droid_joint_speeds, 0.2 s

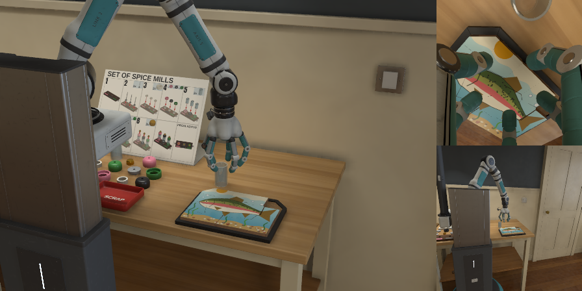R joints 59 22 128 -1 29 40, 273 -351 118, 0 -2 -100, -13 -99 2, 66, tips 0 -41 146, 40 -13 146, 24 33 147, -24 34 146, -39 -12 146. Torso joints 783. Base. Camera -1039 -856 781, 85 34 -40, 37 -93 -1

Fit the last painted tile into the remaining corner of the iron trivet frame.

[-0.62, -0.49, 0.44, 0.00, 0.05, -0.41, 0.58, 0.000, 0.000, 0.000, 0.000, 0.000, 0.000, 0.000, 0.000, 0.000, 0.000, 0.000, 0.000, 0.000, 0.000, 0.000, 0.000, 0.000, 0.000, 0.00]
